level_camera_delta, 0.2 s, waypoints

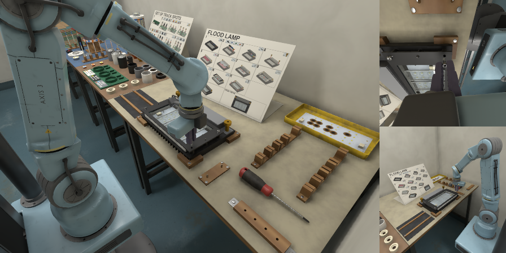R -5 409 477, 0 100 -1, -63 -1 -77, 8. Base. Camera 499, -2 61 79, 100 3 0

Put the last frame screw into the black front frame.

R500508499500500500492 B500500500
